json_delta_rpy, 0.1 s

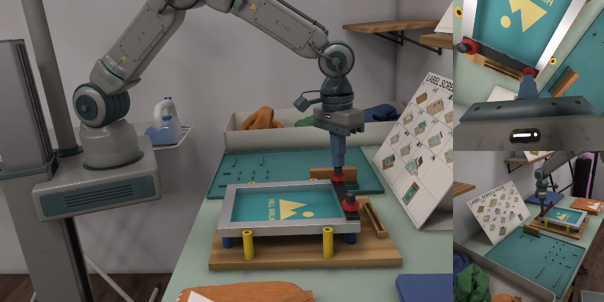R 558 -320 940, 1 0 -100, -19 98 0, 0. Base. Camera 148 -1045 1256, 20 93 -32, 96 -25 -10

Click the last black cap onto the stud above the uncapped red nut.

{"arm": {"position": {"x": 0.0, "y": 0.0, "z": -3.1}}}
